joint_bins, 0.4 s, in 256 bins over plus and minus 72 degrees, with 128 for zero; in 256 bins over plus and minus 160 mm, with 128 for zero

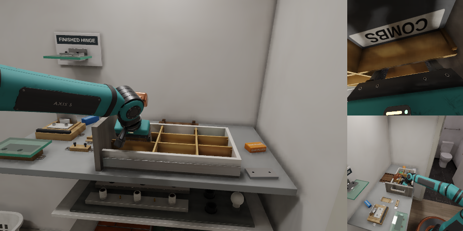R joints 33 -10 117 25 49 -48, 582 -253 31, 54 3 -84, -5 100 0, 85. Base. Camera -139 -471 398, 94 11 -32, 13 -99 3

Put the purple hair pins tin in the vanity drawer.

128 128 128 129 128 127 212 128 128 128
